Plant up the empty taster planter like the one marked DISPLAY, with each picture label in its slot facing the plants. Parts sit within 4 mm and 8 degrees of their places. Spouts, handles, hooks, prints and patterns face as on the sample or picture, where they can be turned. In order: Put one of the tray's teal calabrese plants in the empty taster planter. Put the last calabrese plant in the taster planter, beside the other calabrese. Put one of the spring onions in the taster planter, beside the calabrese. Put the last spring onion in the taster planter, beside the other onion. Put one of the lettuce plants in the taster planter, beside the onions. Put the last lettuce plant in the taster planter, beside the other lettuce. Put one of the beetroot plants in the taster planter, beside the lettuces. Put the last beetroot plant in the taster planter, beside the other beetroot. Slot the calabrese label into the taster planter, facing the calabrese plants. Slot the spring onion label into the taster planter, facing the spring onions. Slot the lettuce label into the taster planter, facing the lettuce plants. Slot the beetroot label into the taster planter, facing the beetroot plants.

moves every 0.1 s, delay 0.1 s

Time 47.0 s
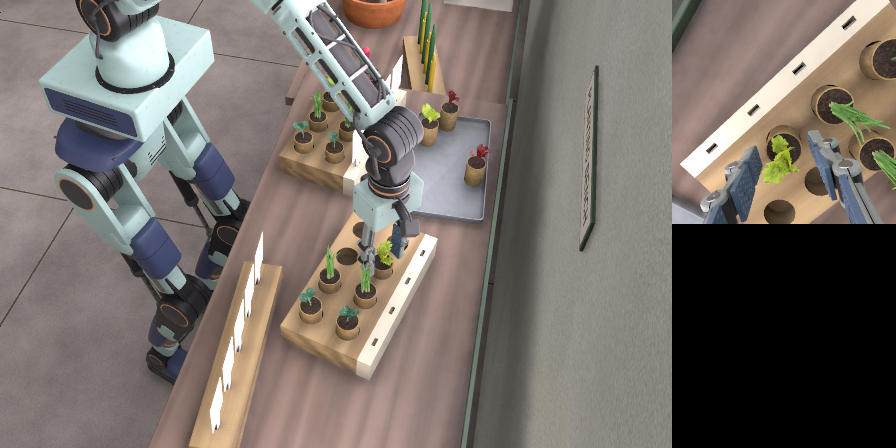C551 R513743436500600500419500441052e456627484

R505457517500497501500
R509473532500493501500
R514489546501490500500
R515499552501489500500
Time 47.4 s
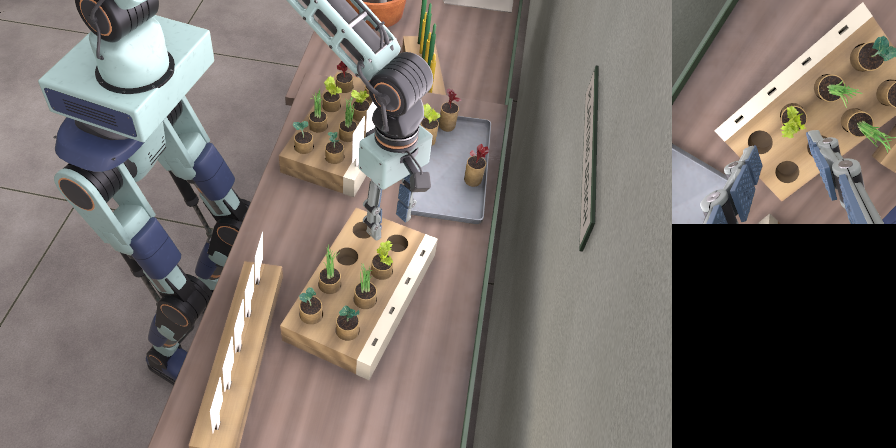C551 R517725446500600500423500436052e452618493

R516501553500489500500
R516502554500489500500
R516502553500489501500
R516502553500489500500
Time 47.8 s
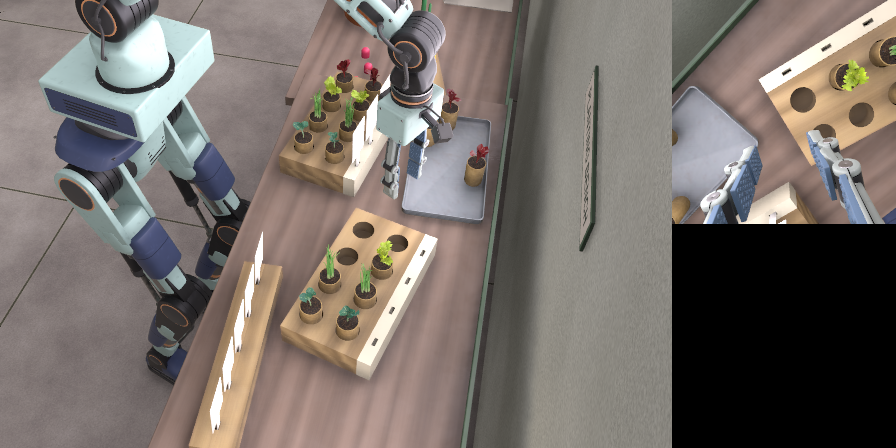C551 R524725469500600500435500424052e454615502

R516502554501489500500
R515501554501489500500
R515502553500489500500
R516502554500489500500
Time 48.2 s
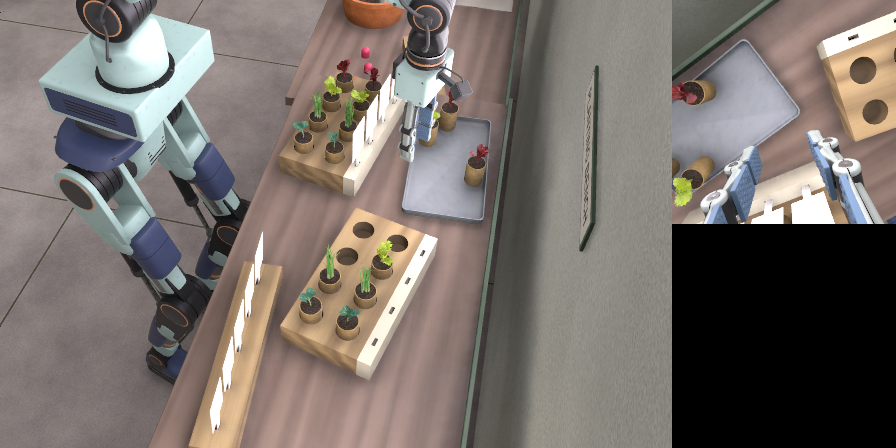C551 R530726489500600500447500415052e456615509

R516502552500489500500
R515503553501489500500
R515504551501489500500
R513513546500490500500
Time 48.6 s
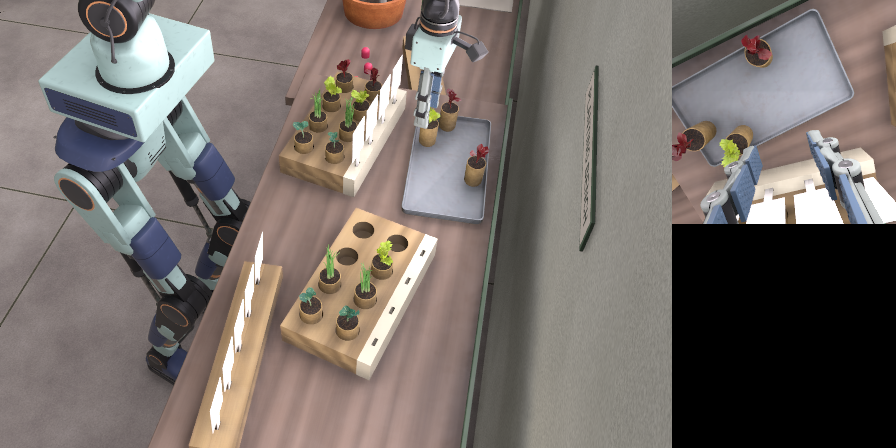C551 R537727512500600500462500407052e460617517

R511522536500493500500
R506523522501496499500
R502519508501498499500
R500510501
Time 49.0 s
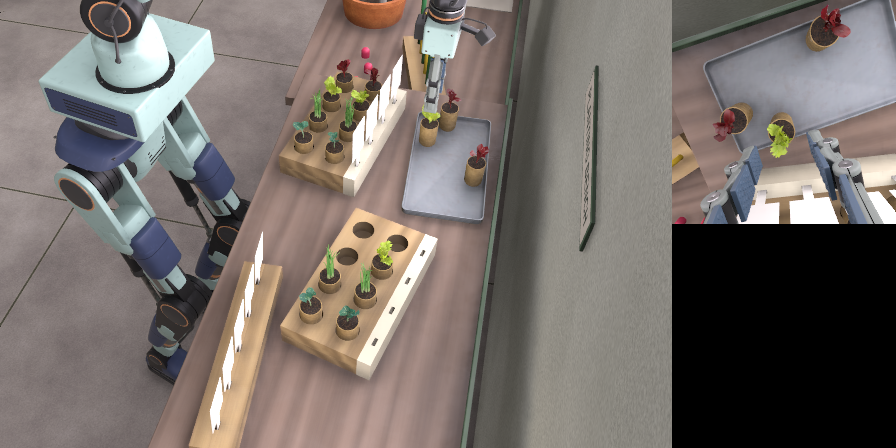C551 R542735528499600500473500404052e466623523

hold
hold
hold
hold
R500509500
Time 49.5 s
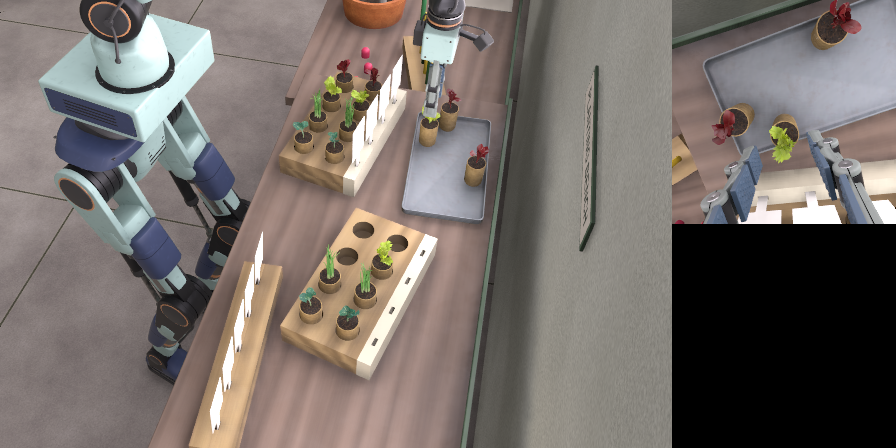C551 R542737529500600501473501404052e467624523

R500519500
R500527500
R500529499e510513497
R499528499e510513497
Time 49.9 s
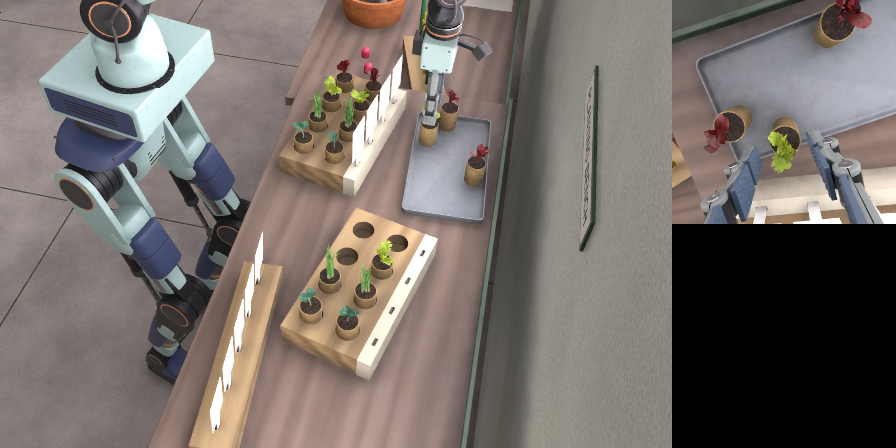C551 R542746529500600501473500404052e471628523

R499522500e508510499
R500514501e505507500
R500507500
hold
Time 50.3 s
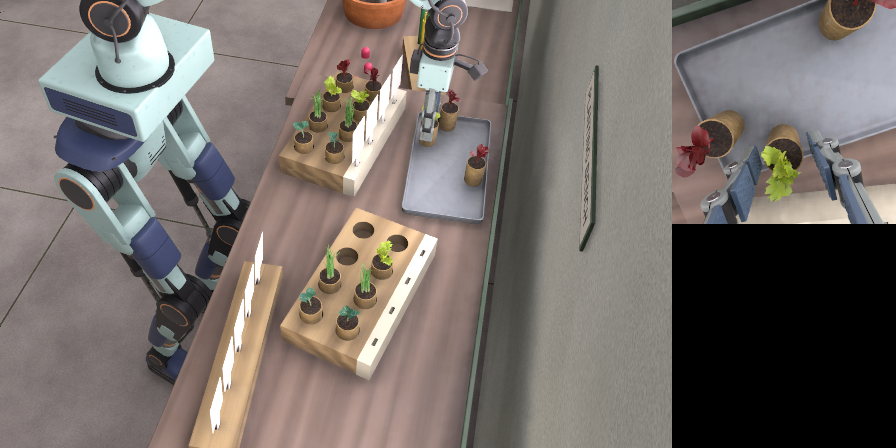C551 R542754528500600500473500404052e473631522

hold
R500500500500500500484
hold
hold
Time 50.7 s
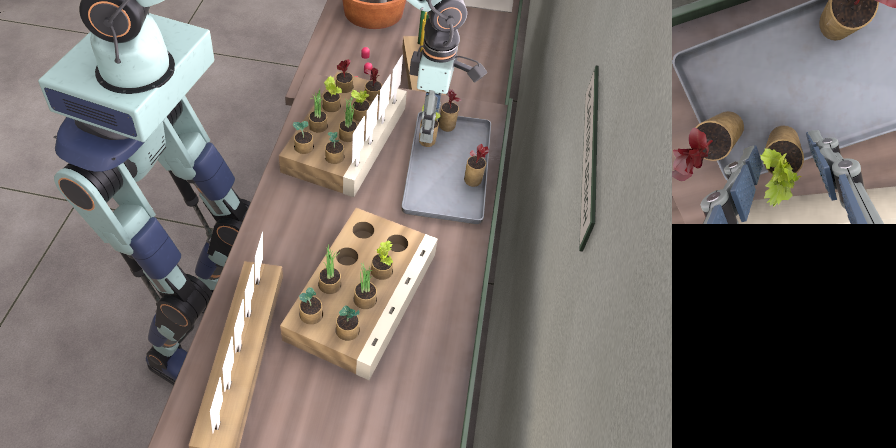C551 R542754528500600501473501404044e473632522

hold
hold
hold
R500493500
R499484497
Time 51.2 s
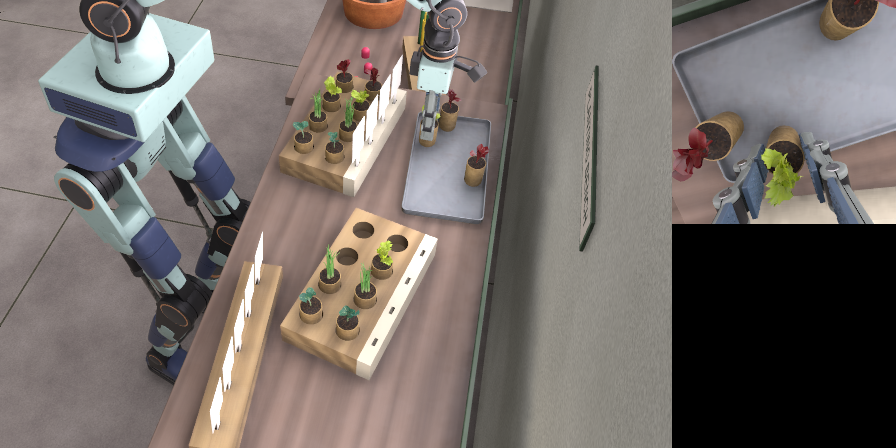C551 R542754528500600500473500404037e473631522

R495473489
R489469479
R483474466
R479484457
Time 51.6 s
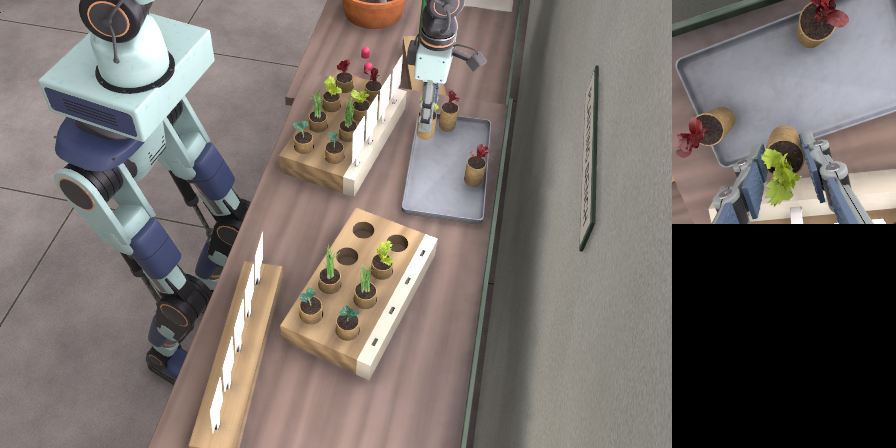C551 R537742520500600500473501404037e466623518

R477490452
R476491452
R476491452
R477491451
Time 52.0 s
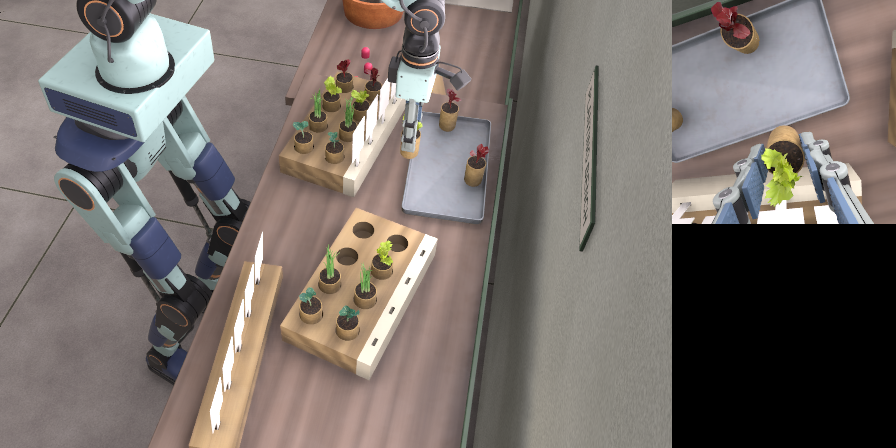C551 R528738502500600501473501404037e459617511

R477492453
R476492453
R477491453
R476491451
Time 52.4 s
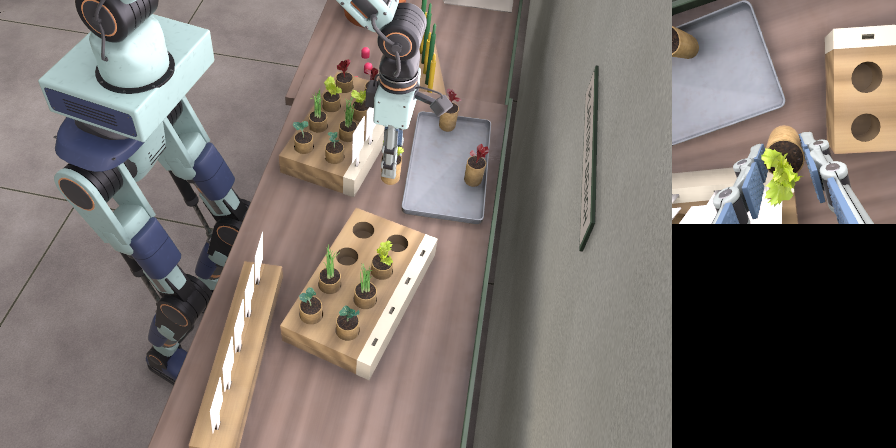C551 R517735481500600501473501404037e452613502

R477492452
R476492452
R476492453499500500500
R477495454
